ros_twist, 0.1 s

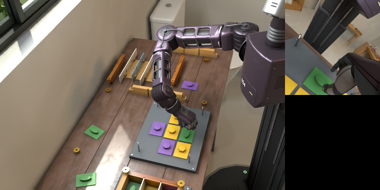R 325 -55 72, -2 2 -100, -86 50 3, 21, tips 13 16 105, 12 63 105, 6 36 62, -8 34 53, -18 34 49. Base. Camera 615 807 1076, -10 -74 -67, -98 20 -7

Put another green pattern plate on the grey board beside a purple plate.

twist: {linear: {x: -0.004, y: -0.003, z: 0.096}, angular: {x: 0.00, y: 0.00, z: 0.00}}
gripper: {position: 0.022}
thumb: {thumb_x: 0.000, thumb_y: 0.000, thumb_z: 0.000}
index: {index_x: 0.000, index_y: 0.000, index_z: 0.000}
middle: {middle_x: 0.000, middle_y: 0.000, middle_z: 0.000}
ring: {ring_x: 0.000, ring_y: 0.000, ring_z: 0.000}
little: {little_x: 0.000, little_y: 0.000, little_z: 0.000}
cmd_vel: {linear: {x: 0.000, y: 0.000}, angular: {z: 0.00}}
